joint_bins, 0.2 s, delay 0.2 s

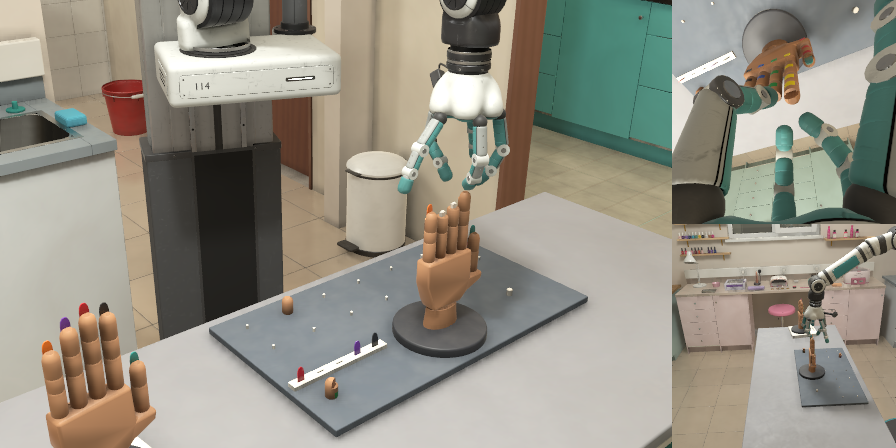R joints -23 36 86 -2 55 -9, 630 237 263, 6 -1 -100, 83 56 4, 30, tips 0 -23 146, 99 -32 140, 13 19 146, -13 18 146, -97 -32 141. Torso joints 791. Base. Camera 1578 -270 685, -86 29 -43, 32 95 1

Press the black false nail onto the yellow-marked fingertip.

147 120 148 137 102 119 54 128 128 128 130 128 126 128 128 128 128 128 128 126 128 126 128 128 128 128
